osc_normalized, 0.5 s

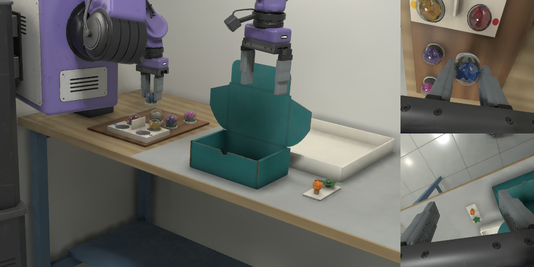R 379 -342 304, 0 0 -100, 0 100 0, 94. L 543 316 105, 1 0 -100, -26 97 0, 39. Base. Camera -554 -1283 614, 60 74 -31, 78 -62 5

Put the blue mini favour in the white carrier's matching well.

[0.000, 0.000, 0.000, 0.000, 0.000, 0.000, -1.00, -0.554, -0.109, -0.057, 0.000, 0.000, 0.000, 0.27, 0.000, 0.000, 0.000]
